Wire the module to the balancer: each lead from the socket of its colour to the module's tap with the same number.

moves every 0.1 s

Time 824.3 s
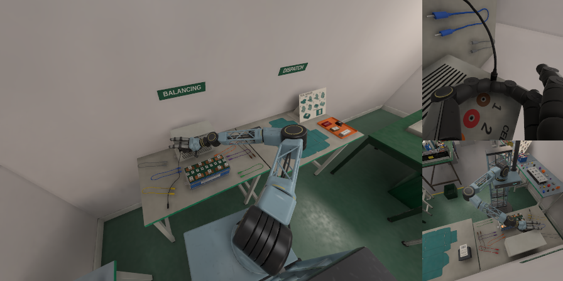C545 R443695424410542505457412481000t500487658i530595676m500504654r470595676e606626380

Rm500479487
hold
hold
R500500500
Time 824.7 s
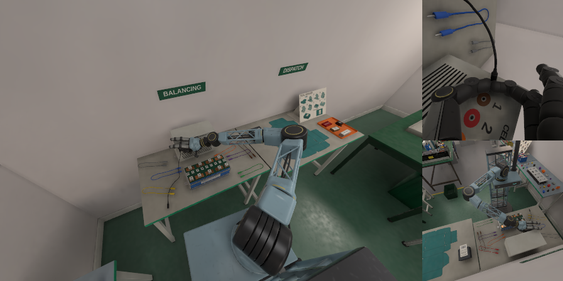C545 R444695424410542505457412481000t500487658i530595676m500504655r470595676e606626380

hold
hold
hold
R500500500t500518487m500479486
Rm500480486
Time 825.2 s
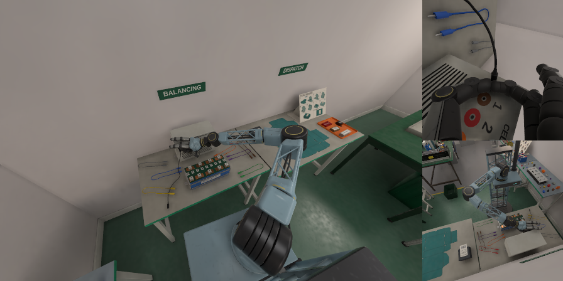C545 R444695424410542505457412481000t500487658i530595676m500505655r470595676e607626380

Rt500517487
Rt500516487m500481486
Rt500515487m500482486
Rt500510490i500507497m500489491r500506497
Rt500498496i500517491m500504500r500517491
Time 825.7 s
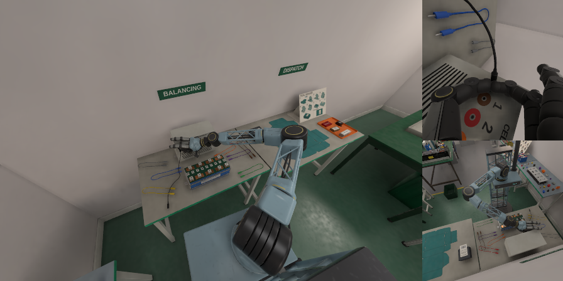C545 R444695424410542505457412481000t500487657i530598675m500505654r470598675e607626380

Rt500488500i500526483m500517505r500521488
Rt500487501i500522485m500519506r500518488
Rt500491502i500515489m500514505r500511491
Rt500497501m500505502
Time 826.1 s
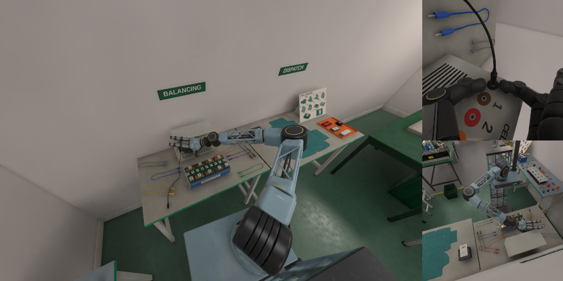C545 R444695424410542505457412481023t500476658i530624658m500522659r470616664e607626380

Rm500500501
Rt500501500i500501499m500498500
Rt500502500m500498500r500506495
Ri500502498
Rm500499500
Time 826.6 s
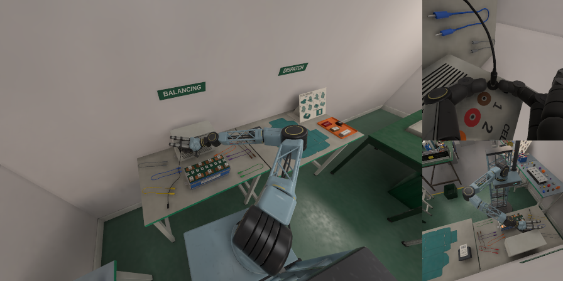C545 R444695424410542505457412481020t500478657i530623659m500520660r470618663e607626380

Rt500501500m500499500r500505496
Rt500501500r500505496
Rm500499500r500505496
R497500497t500502500m500498500r500504496
